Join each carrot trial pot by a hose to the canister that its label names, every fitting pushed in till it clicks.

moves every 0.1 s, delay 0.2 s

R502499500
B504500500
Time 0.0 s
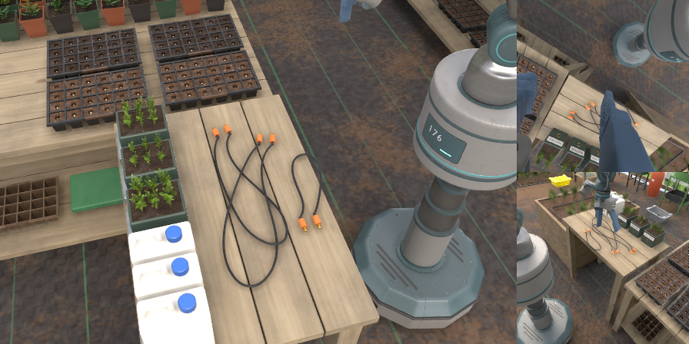C549 R559693550499600500552500415090e642585528

B516499500
R500499498 B531499500
B544498500
B553498500
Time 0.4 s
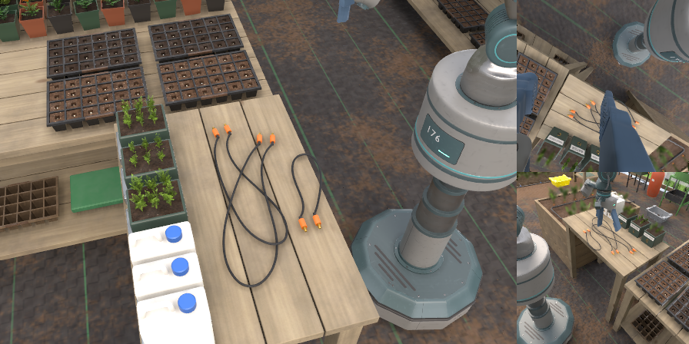C549 R557693549499600500552500415090e639585527

B556498500
B555498500
B549498500
B538498500
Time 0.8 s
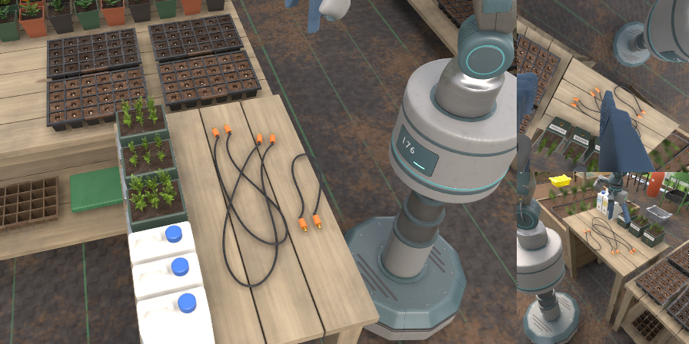C549 R535694536500600500552500415090e620585516

B524499500
hold
hold
hold
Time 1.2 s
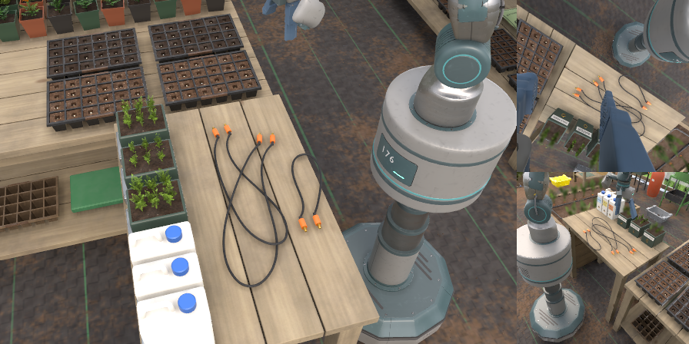C549 R522693530500600500552500415090e606585508

hold
hold
hold
hold
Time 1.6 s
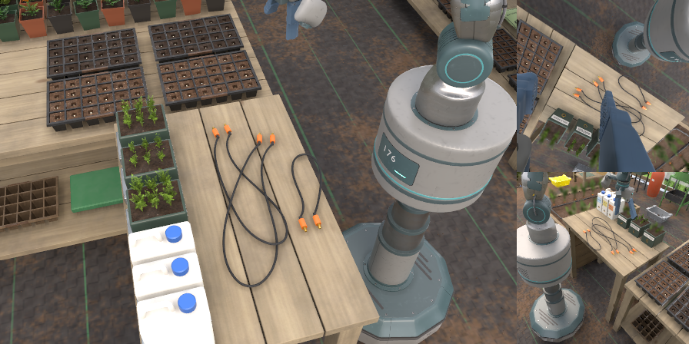C549 R523693530499600500552500415090e605585508

R502499499500501500497
R498501498501506501500
R495502496502512502487
R494503494502519503500
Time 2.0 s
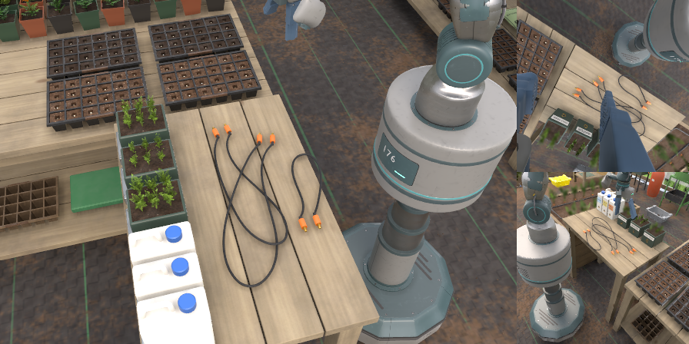C549 R523694530499600500551500414088e605585508

R493504494502525504488
R492504494502529506500
R492504495502530506487
R494504495502530507500
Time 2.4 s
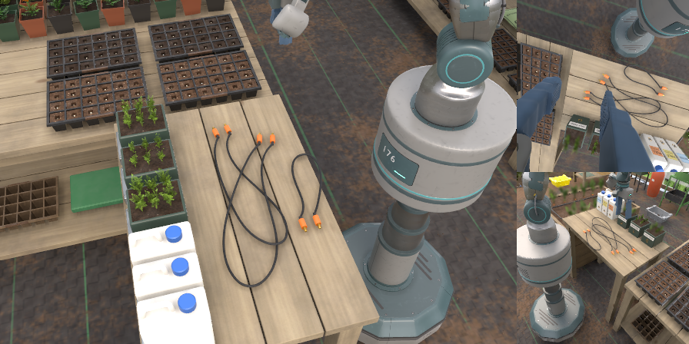C549 R519696527496600504521505402065e604586507

R494504495501531507489
R494502495501531508500
R494502495500531508491
R494503495500531509500
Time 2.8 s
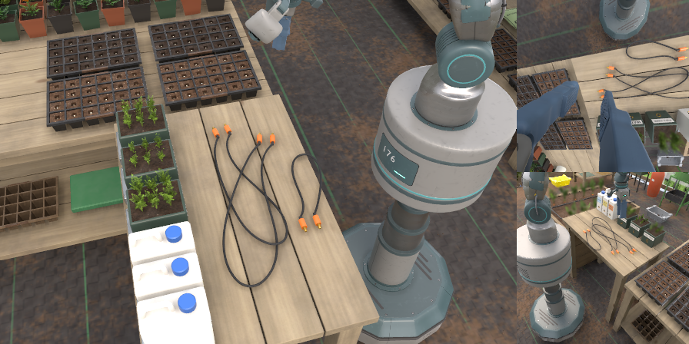C549 R516698525489599510473507404040e604586506

R494503496499530509495
R494503496499530509500
R494503496498530510500
R493503495498530510500
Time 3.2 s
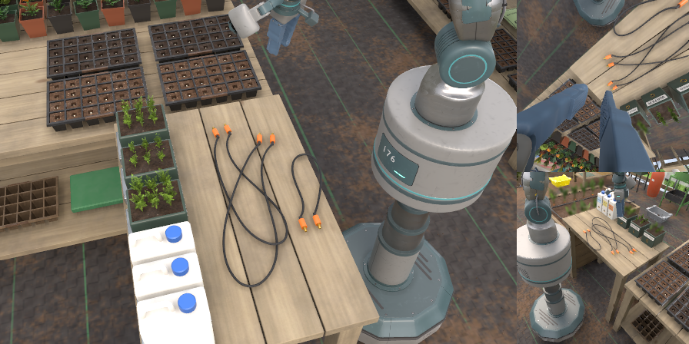C549 R512700523483597515433500426026e603586505

R493503495497530511500
R493503494497530511500
R493503494497528511500
R493504494497524510500
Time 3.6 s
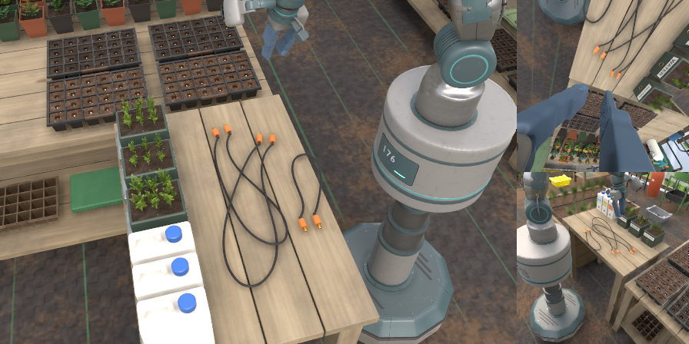C549 R508702521476595521408485464026e602586503

R494503495497520508500
R495502496498514506500
R497501497499508504500
R500500498499504502500
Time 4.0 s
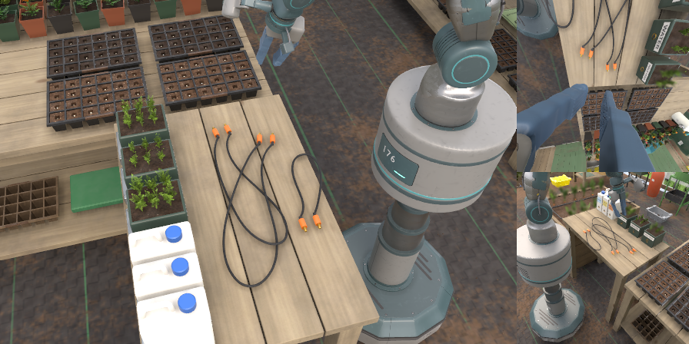C549 R505704519472592525404471499026e599587502

R501499499
hold
hold
hold
hold
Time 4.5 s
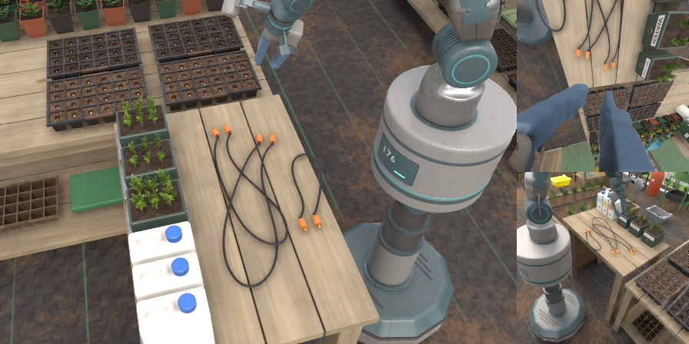C549 R504704518471592526405469503026e599587502

R503497500
hold
R503498499
hold
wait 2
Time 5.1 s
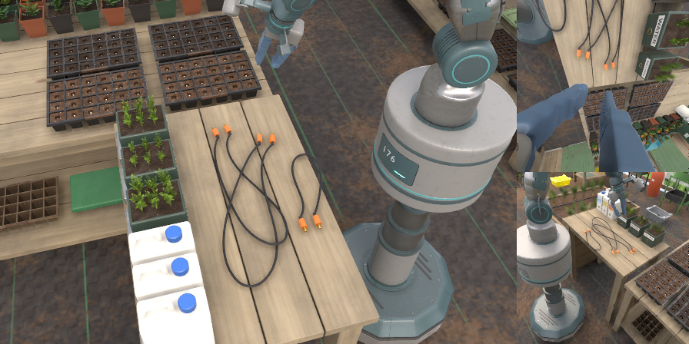C549 R505704518471592526405469503026e599587502

R502501500
R502505500e499506500
R501509500e499512500
R501513500e500516500
R501516500e499519500
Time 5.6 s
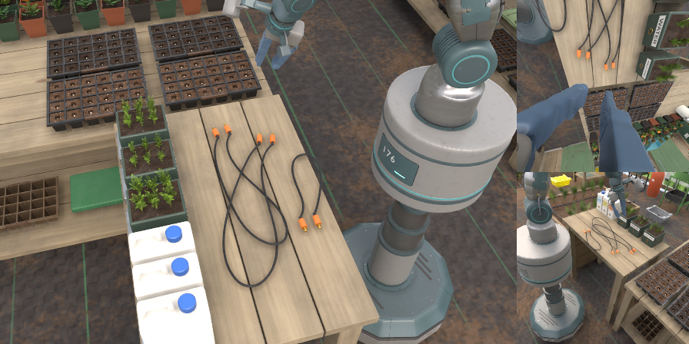C549 R505706518471592526405469503026e599589502

R502521499e498521500
R502524499e496522499
R502523500e497521500
R501520500e498521500
